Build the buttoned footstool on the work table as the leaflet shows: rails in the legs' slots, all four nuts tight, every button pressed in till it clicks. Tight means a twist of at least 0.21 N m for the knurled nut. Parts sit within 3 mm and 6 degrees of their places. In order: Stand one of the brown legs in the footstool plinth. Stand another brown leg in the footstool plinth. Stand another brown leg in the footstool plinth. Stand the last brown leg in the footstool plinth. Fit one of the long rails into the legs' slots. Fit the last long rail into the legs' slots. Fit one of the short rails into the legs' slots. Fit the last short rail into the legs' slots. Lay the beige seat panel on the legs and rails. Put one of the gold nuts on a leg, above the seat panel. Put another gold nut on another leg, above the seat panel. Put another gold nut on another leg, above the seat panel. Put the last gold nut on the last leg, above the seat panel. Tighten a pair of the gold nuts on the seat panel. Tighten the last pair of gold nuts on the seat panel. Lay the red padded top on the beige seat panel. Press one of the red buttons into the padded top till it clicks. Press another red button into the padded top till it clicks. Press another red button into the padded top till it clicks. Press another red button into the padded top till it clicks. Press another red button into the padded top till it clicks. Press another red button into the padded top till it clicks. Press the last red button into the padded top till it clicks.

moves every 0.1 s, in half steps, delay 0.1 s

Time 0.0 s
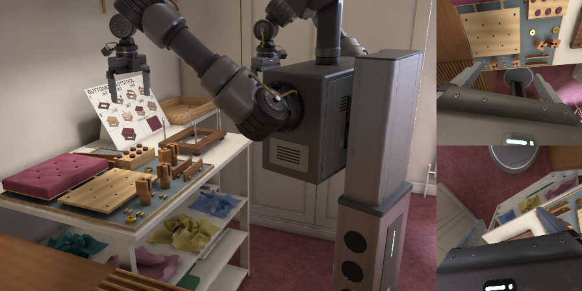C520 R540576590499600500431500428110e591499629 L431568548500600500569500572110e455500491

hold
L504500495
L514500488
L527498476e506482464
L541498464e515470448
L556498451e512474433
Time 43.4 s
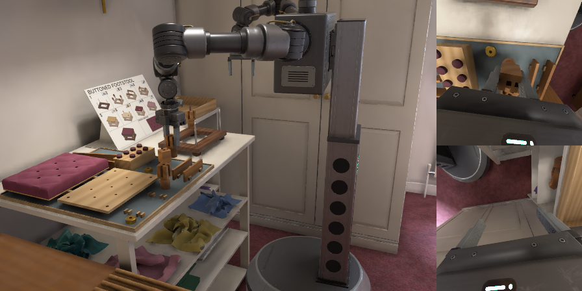C520 R528587757500600500407500536110e581501780 L454623599500600500581500441036e464525547

L530438550500526500500
L537430560500530500500
L541426564499532498500e499440557
L543428568499534498500e506422567
L544434569500538500500e510426574
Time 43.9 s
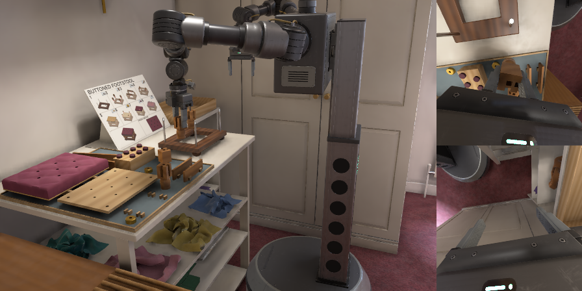C520 R528587757500600500407500536110e581501780 L462608612500600500566500425036e463515556

L545444571500538500500
L546456573500538500500
L545468571500538500500
L545476574502538499500
L545482574500538497500
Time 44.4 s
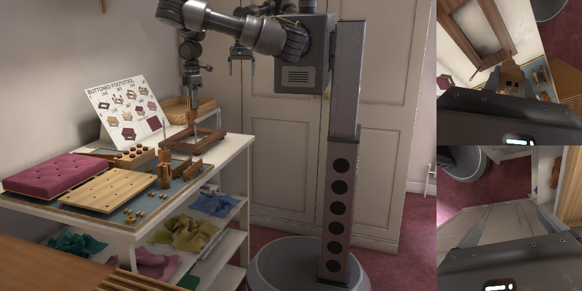C520 R528587757500600500407500536110e581501780 L475594633499600500533500405036e466501579

L545486574500538500500e518484578
L547490574500540500500e522484580
L547490574500538500500e525486578
L547490574502538499500e527490576
L545490574502538499500e530492574
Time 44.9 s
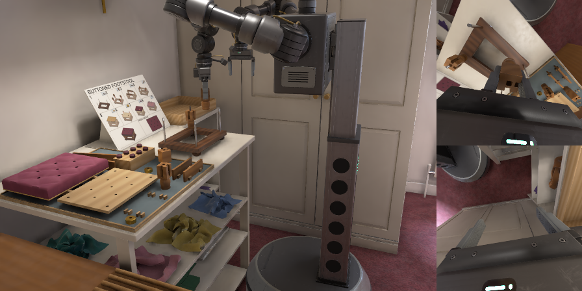C520 R528587757500600500407500536110e582501780 L487591653500600499498499400036e472498600

L544490572500538500500e535492573
L544494569500538500500e537494569
L542498566501534502500
L535502553503528500500
L527504542502522499500
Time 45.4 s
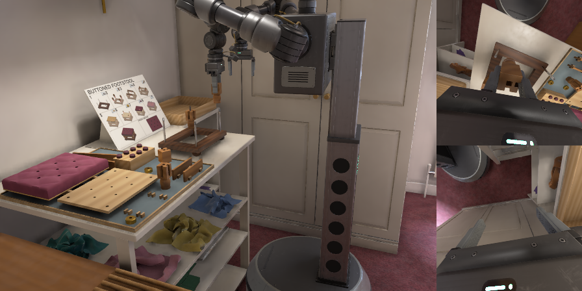C520 R529587757500600500407500536110e582502780 L499589671500600499465499406036e481496618

L517506527502516499500
L509506516500510500500
L505504507
hold
hold
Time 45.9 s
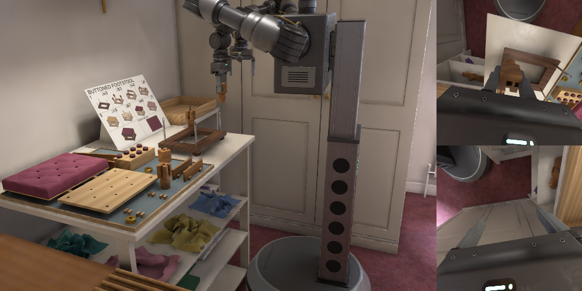C520 R528587757500600500407500536110e582502780 L502591677500600500455500411036e484497622

hold
hold
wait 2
L492512503
L485524506
L483530507
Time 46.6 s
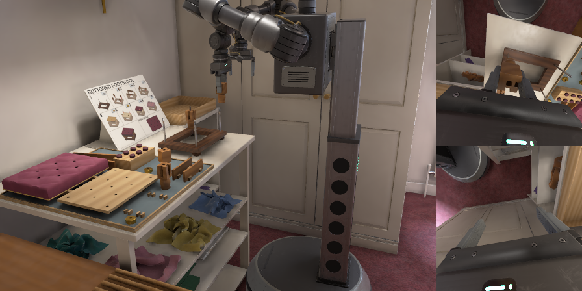C520 R529587757500600500407500536110e582502780 L501592677500600500455500410036e483499623

L487528506
L495524503
L500518500
L502516499
L500514500
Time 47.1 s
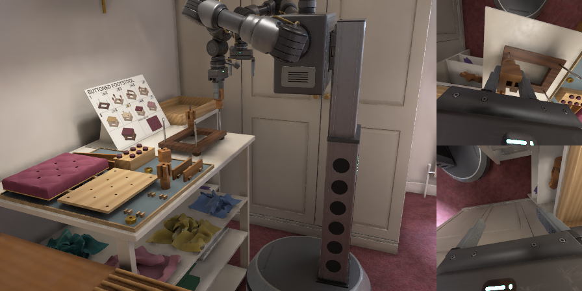C520 R528587757500600500407500536110e582502780 L499598678500600500455500410036e483503624

hold
L500502500
hold
hold
hold
L499518498
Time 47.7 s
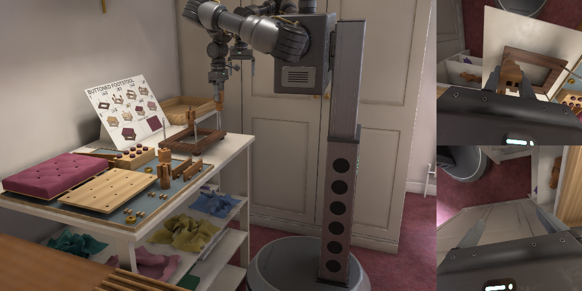C520 R528587757500600500407500536110e582502780 L499600678500600500455500411036e482505625

L499540498
L500560500
L500572500
L500578500e498552514
L502574499e499550513
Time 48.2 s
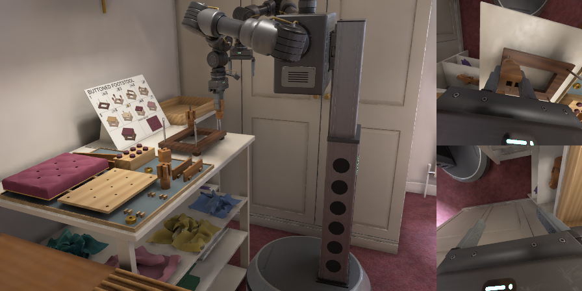C520 R528587757500600500407500536110e582502780 L499614678500600499455500410036e481516628

L502556499e499542508
L500540500e498532504
L499520498e498514501
Le500500500
hold
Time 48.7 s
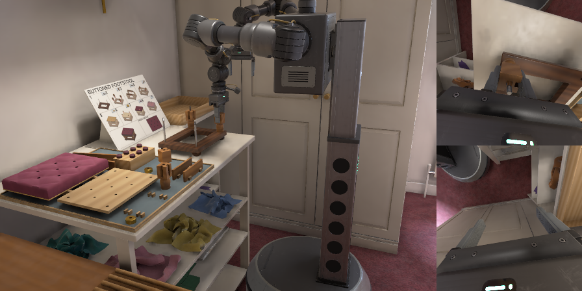C520 R528587757500600500407500536110e581501780 L499625678500600500455500411036e481523629

L500500500500500500516
L500500500
hold
L502498499
hold
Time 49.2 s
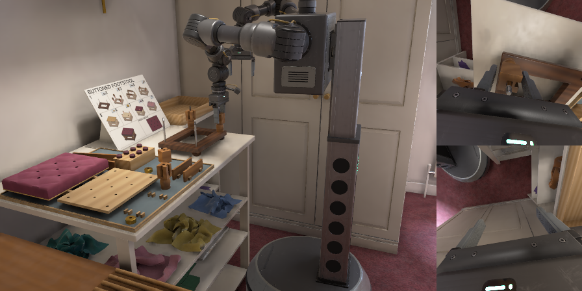C520 R528587757500600500407500536110e582502780 L499626678500600500455500411052e481523629

L500498500
hold
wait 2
L500490500500500500508
L500476500
L499456498
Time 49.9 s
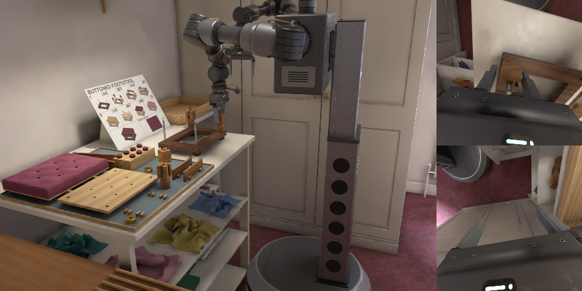C520 R528587757500600500407500536110e582502780 L499624678500600500455500410059e481521629

L499440496
L494430485500496500500
L486430473500490500500
L475442454500484500500
L466456438499480498500
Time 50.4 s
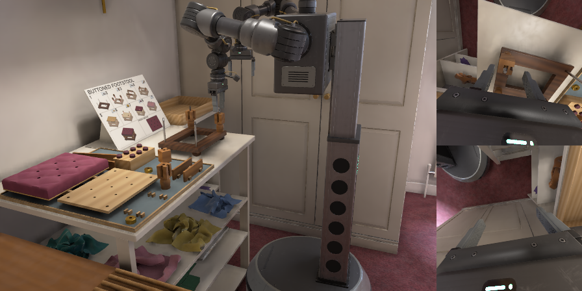C520 R529587757500600500407500536110e582502780 L498609675500600500458500409060e480511624

L457474422499476498500e465472422
L451488410500472500500
L449496404500470500500
L449498404499470498500
L448500402499468498500
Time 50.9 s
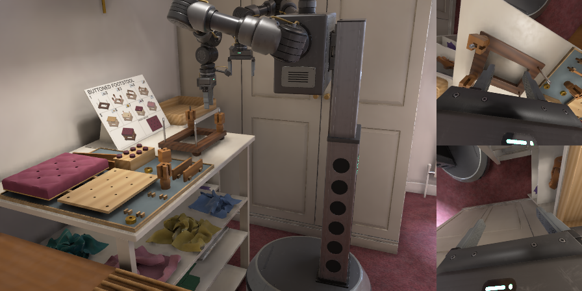C520 R528587757500600500407500536110e582502780 L485603652500600500483501401060e468505597

L448502405498468501500
L449502404498468501500e484498401
L449500404500470500500e491498401
L449504404500470500500e495504399
L448510405500470500500e499512405
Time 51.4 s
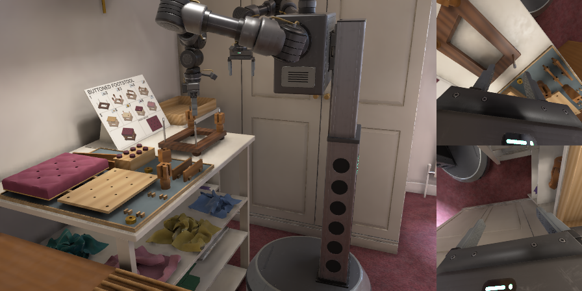C520 R528587757500600500407500536110e582502780 L472603629500600500509500400060e464505575

L448516405500470500500e503514407
L450522408500470500500
L450528408498470501500
L453532409498470501500
L454534415500472500500
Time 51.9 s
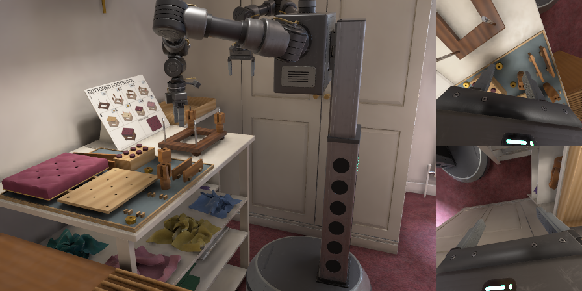C520 R528587757500600500407500536110e582501780 L457609602500600500539500408060e466512546

L459536421500476500500
L464534435498480501500e512518458
L474528452498484501500
L483520468498488501500
L492514481500494500500e503520483
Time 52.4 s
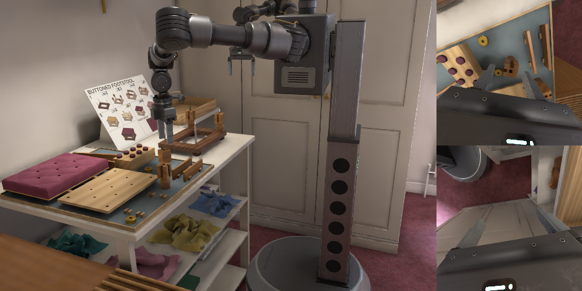C520 R528587757500600500407500536110e582502780 L448617584500600500556500417060e469517535

L497508492
hold
hold
hold
hold
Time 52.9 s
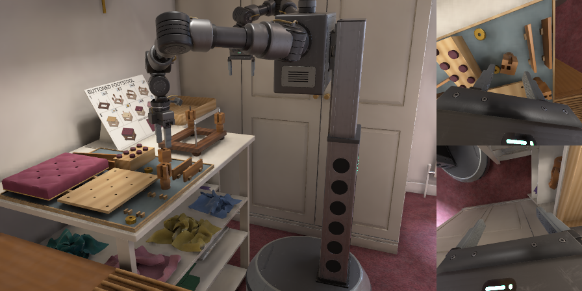C520 R528587757500600500407500536110e582501780 L448619583500600500557500418060e469519534

hold
L498516501500498500500
L498534501500496500500
L500546500
L500548500
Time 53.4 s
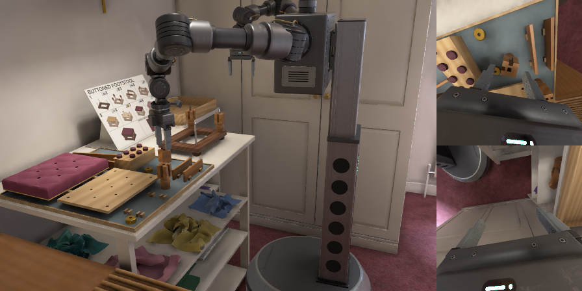C520 R528587757500600500407500536110e582501780 L447623583500600500558500419060e468523535

L500546500e497544502
L500538500e499542498
L500522497e500522497
L500508500500500500468
L500504500
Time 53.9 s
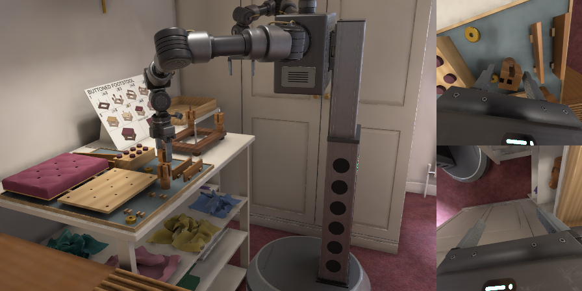C520 R528587757500600500407500536110e582502780 L447633583500600500558500419060e467530536

hold
hold
hold
hold
hold
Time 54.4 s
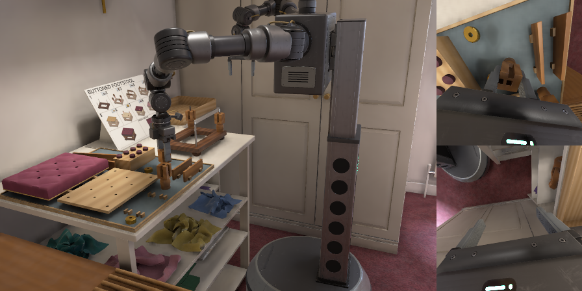C520 R528587757500600500407500536110e582502780 L447633583500600500558500419036e467530536

hold
L500484500500500500490
L500470500
L500462500
L503468500
L501480502
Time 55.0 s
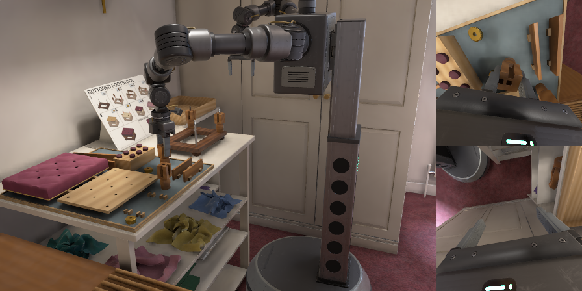C520 R528587757500600500407500536110e582502780 L447626583500600500558500419036e468527534

L500492500
hold
L500500500
L501500502
L501494509501504502500
L500488517500510500500
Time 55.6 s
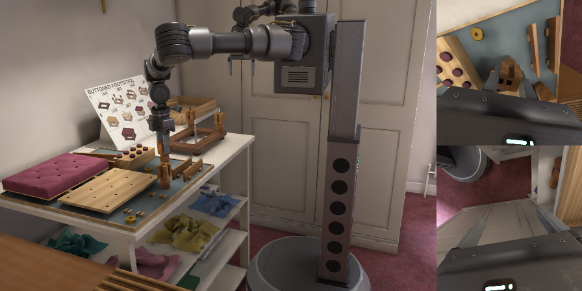C520 R528587757500600500407500536110e582502780 L447625583500600500558500419036e468526534

L497480531500516500500
L495472545500522500500
L495462559500530500500
L495456569500536500500
L494452575500538500500e487460568
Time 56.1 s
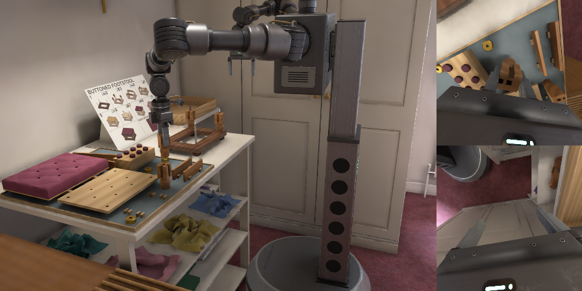C520 R528587757500600500407500536110e582502780 L446618594500600500541500409036e465521545

L494452575500538500500
L494452575500538500500
L494452575500540500500
L494450575500540500500
L495452577500538500500
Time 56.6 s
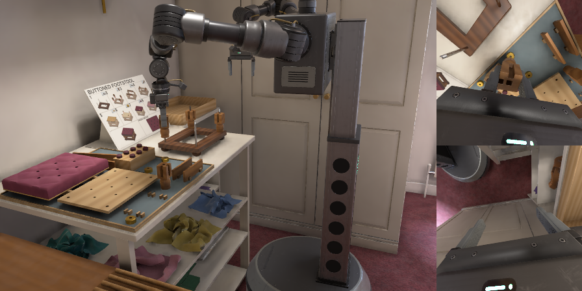C520 R528587757500600500407500536110e582501780 L445606614500600500506500400036e463511563

L494450578500538500500
L495452577500540500500
L493456573501538502500
L496466567501534502500
L495474555500528500500
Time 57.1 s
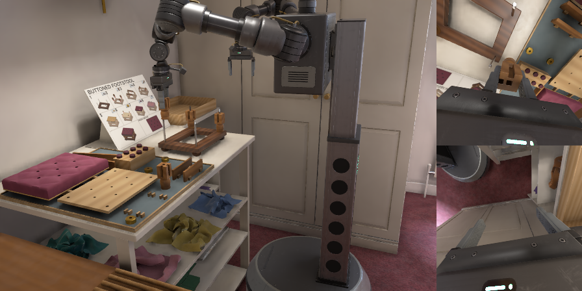C520 R528587757500600500407500536110e582501780 L443594634500600500471500404036e465504582

L497482544500522500500
L498492528500516500500
L498496518500510500500
hold
hold
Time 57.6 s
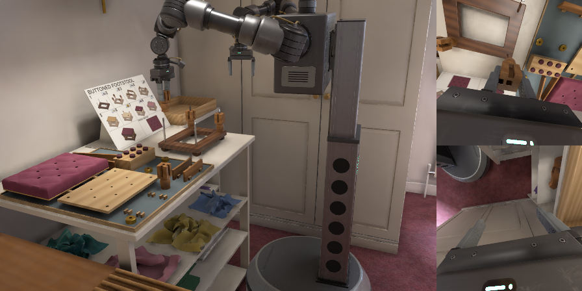C520 R528587757500600500407500536110e582501780 L443590643500600499456500410036e467503590

hold
hold
hold
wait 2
L493512505500502500500
L484526509
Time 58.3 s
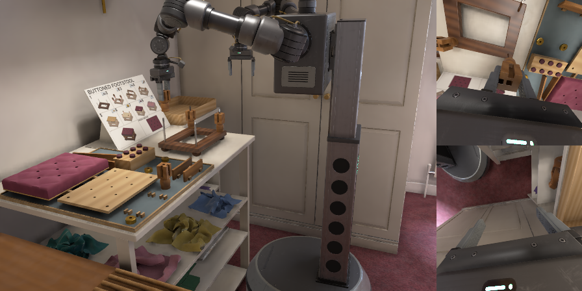C520 R528587757500600500407500536110e582501780 L442591643500600500456500410036e467503591

L484530509
L487528506
L494524502
L498518501
L500514500
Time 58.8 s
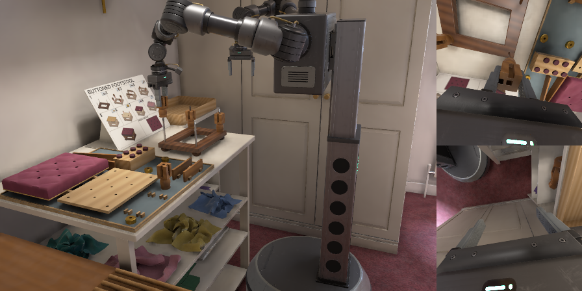C520 R528587757500600500407500536110e582502780 L439598645501600499455500411036e467508594

L502514499
hold
L500502500
hold
hold
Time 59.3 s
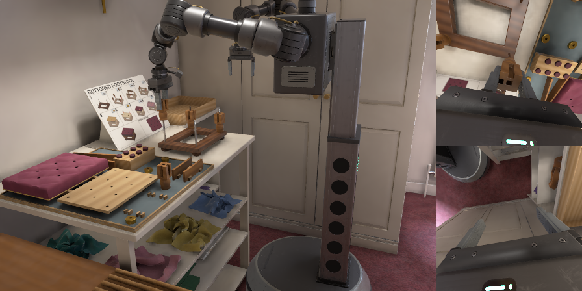C520 R528587757500600500407500536110e582502780 L439600645500600499455500411036e466510594

L500518500e500506503
L500540500e496522505
L500560500e493538505
L500572500e493548507
L500578500e494552509
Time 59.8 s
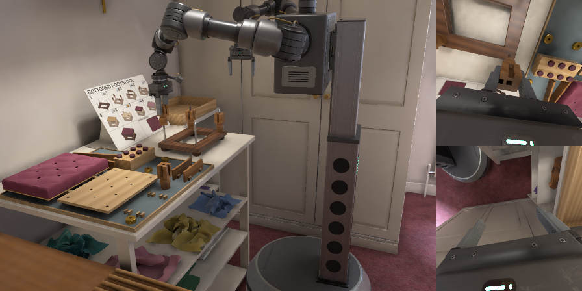C520 R529587757500600500407500536110e582502780 L439608645501600499455500411036e465514595

L502574499e496548508
L502558499
L500540500
L500520500
hold
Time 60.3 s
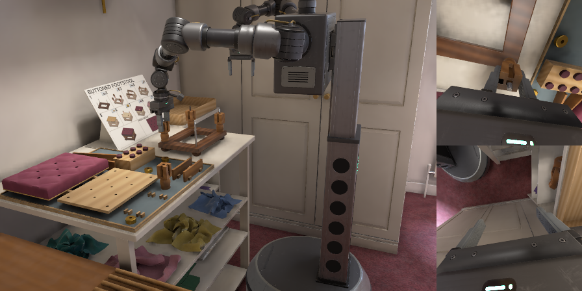C520 R528587757500600500407500536110e582502780 L439625645501600499455500411036e465526597

hold
L500502500502500499516
L500500500
hold
hold
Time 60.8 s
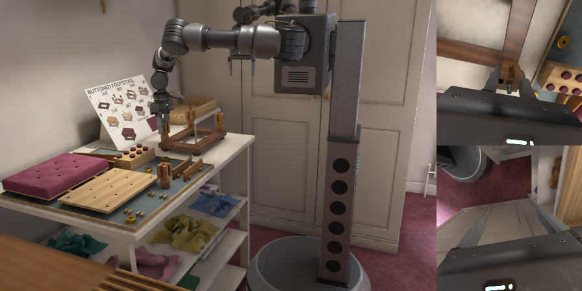C520 R528587757500600500407500536110e582502780 L439625645501600500455500411044e464526597

L500498500
hold
hold
hold
hold
L500490500500500500508
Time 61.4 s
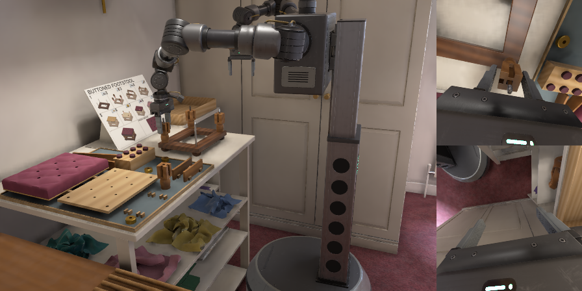C520 R528587757500600500407500536110e582502780 L439625645501600500455501411052e464526597

L502476499
L500454497
L501440494500498500500
L502430486500492500500
L505430469499486498500
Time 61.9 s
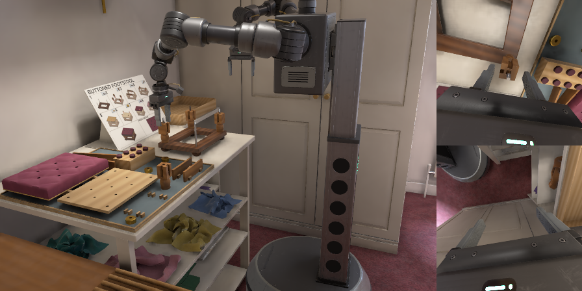C520 R528587757500600500407500536110e582502780 L440615645501600500456501410060e464520595

L506442447499474498500
L508460428500466500500
L511482409500456500500
L513496398500450500500
L513508390499448498500e499502395
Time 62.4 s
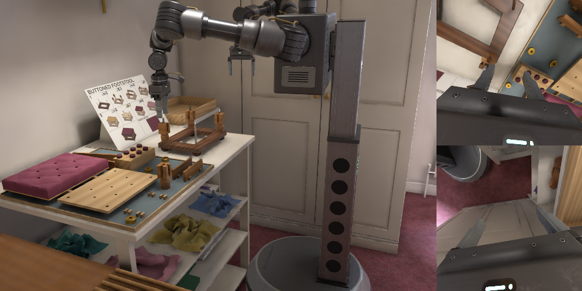C520 R528587757500600500407500536110e582502780 L442604624500600500490500401060e463512571

L513514390499448498500
L514516392499448498500
L514516395500448500500
L513516390498446501500
L515518389498446501500
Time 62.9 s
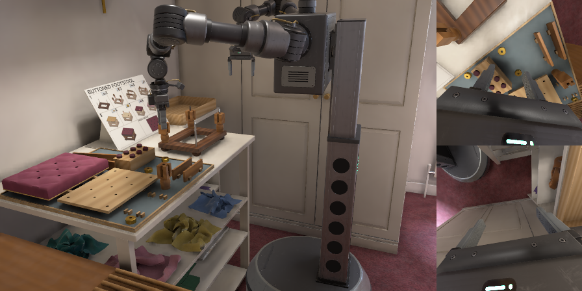C520 R528587757500600500407500536110e582501780 L445607598500600500533500405060e465514548

L515518389499448498500
L514516392499448498500e538514412
L513516393500448500500e545510412
L513518393500448500500
L515520399500452500500
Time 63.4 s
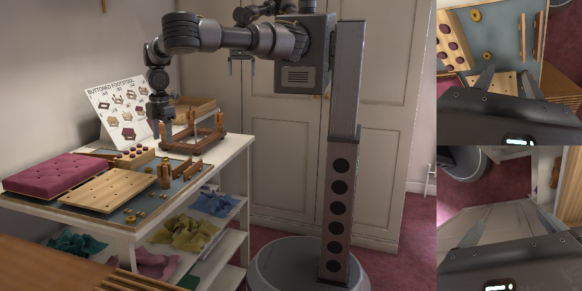C520 R528587757500600500407500536110e582502780 L449613567500600500576500436060e477520518

L514522405498454501500
L509522423498462501500
L507520441500472500500
L505514462500482500500
L502510479500488500500
